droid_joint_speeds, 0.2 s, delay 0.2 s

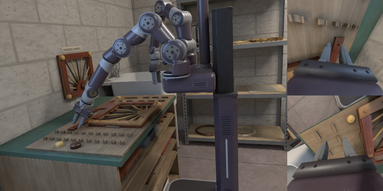R joints 32 5 40 117 -1 18 -14, 286 -329 156, -1 0 -100, 29 96 0, 47. L joints 3 36 76 30 -143 -5 49, 608 203 41, 56 -3 -83, 83 -4 56, 29. Torso joints 697. Base. Camera -120 1217 435, 31 -92 -22, -95 -29 -10

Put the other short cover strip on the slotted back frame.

[-0.01, 0.01, 0.00, -0.01, 0.00, 0.00, 0.01, 0.50, 0.01, -0.05, 0.07, -0.03, 0.03, 0.00, -0.03, 0.69, 0.000, 0.000, 0.000, 0.00]
